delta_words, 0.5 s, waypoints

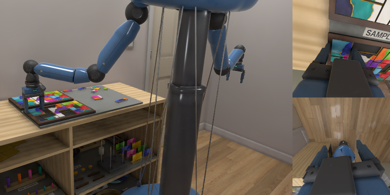R 682 401 1816, 0 100 0, 80 0 -60, 94. L -560 495 1242, 0 100 0, 73 0 69, 70. Base. Camera 532, 2 30 95, 100 -6 0

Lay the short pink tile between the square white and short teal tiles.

R right 0 L right 5 up 14 away 9 ccw 1 B500500500
